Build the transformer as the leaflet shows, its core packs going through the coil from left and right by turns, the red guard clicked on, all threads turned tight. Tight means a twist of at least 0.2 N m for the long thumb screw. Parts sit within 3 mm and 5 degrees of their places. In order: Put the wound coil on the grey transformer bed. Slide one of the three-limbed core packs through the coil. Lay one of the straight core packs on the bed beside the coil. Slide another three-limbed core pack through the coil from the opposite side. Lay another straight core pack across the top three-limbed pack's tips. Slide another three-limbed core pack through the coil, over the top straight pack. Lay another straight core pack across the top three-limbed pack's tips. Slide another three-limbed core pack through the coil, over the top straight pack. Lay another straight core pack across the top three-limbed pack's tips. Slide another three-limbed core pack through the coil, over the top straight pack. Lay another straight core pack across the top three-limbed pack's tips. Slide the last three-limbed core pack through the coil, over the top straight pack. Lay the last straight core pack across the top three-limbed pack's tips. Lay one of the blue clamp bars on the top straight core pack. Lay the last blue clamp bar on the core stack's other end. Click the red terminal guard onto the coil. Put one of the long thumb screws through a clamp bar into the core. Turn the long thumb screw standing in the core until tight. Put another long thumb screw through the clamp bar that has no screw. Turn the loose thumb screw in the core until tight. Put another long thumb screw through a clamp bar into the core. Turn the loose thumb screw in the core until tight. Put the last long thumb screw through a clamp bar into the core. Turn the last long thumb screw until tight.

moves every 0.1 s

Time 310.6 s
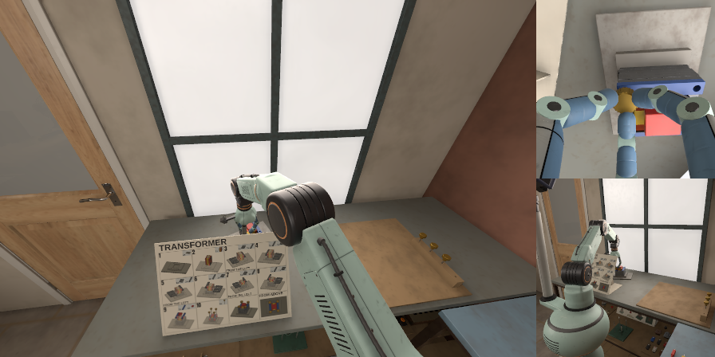C532 R476653385499600500503500600016t500483645i514507645m487509645e516557315

R500504500500555499500
R500504500500555500500
R500504500500555500500i496500499m502493498
R500505500500555500500
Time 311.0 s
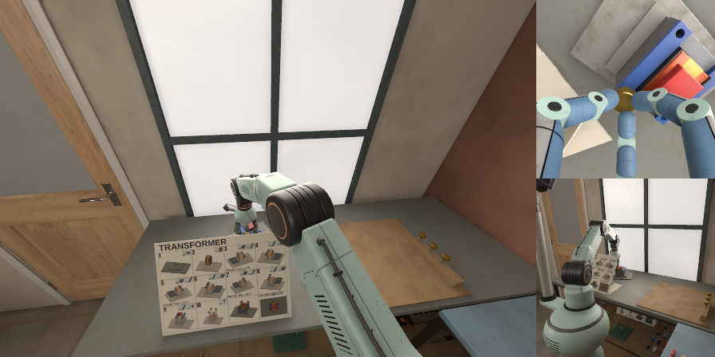C532 R476652385500600500582500557013t500484645i511508644m488508645e515557315

R500505500500556500500
R499505499500555500500i498498500m503497499
R499505500500556500500
R499506500500555499500
